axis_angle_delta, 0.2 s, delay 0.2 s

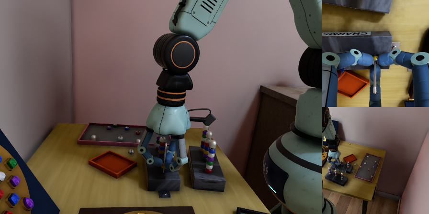R 353 127 869, -1 -1 -100, 32 95 -1, 10, tips 0 -13 132, 11 6 132, -11 6 133. Base. Camera 344 601 1150, 6 -95 -29, -99 -9 9

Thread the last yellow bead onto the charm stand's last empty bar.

position: 0.0 0.0 -1.4; rotation: -0.15 -0.99 -0.04 0.2; gripper: 1.0; thumb: 0.0 -0.1 0.0; index: 0.1 0.1 0.0; middle: -0.1 0.1 0.0
base: 0.0 0.0 0.0
